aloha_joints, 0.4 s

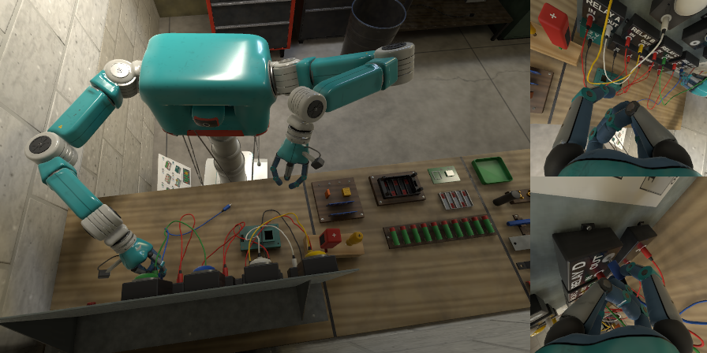R joints 82 47 -66 81 -96 49 53, 643 -103 1044, 51 50 -70, -85 15 -51, 0, tips 0 22 80, 12 0 123, 0 -7 98, -10 0 122. L joints 126 90 -93 129 -81 66 50, 424 249 1194, 58 -17 -80, 76 -24 60, 0, tips 0 -22 80, 15 0 123, 0 8 97, -15 0 123. Torso joints 440. Base. Camera 712 187 1860, -42 1 -91, 0 100 1
[2.205, 1.569, -1.615, 2.248, -1.417, 1.159, 0.874, 0.00, 0.000, -0.022, 0.080, 0.015, 0.000, 0.123, 0.000, 0.008, 0.097, -0.015, 0.000, 0.123, 1.422, 0.820, -1.159, 1.421, -1.683, 0.850, 0.924, 0.00, 0.000, 0.022, 0.080, 0.012, 0.000, 0.123, 0.000, -0.007, 0.098, -0.010, 0.000, 0.122, 0.440, 0.000, 0.000, 0.000]

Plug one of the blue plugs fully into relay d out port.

[2.204, 1.569, -1.616, 2.247, -1.417, 1.158, 0.874, 0.00, 0.000, -0.023, 0.085, 0.015, 0.000, 0.123, 0.000, 0.017, 0.087, -0.015, 0.000, 0.123, 1.422, 0.813, -1.158, 1.407, -1.679, 0.848, 0.913, 0.00, 0.000, 0.024, 0.085, -0.003, 0.000, 0.115, 0.000, -0.017, 0.087, 0.002, 0.000, 0.116, 0.440, 0.000, 0.000, 0.000]
